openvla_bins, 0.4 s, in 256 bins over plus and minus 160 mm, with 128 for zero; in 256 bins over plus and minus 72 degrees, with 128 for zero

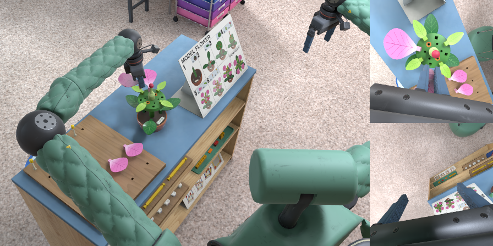R 489 -296 1399, -5 64 77, -80 44 -42, 110. L -167 -156 1470, 12 60 79, 22 76 -61, 12. Camera 1293, 5 -64 -77

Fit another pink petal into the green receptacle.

129 128 127 128 128 128 255 127 149 153 128 128 128 0
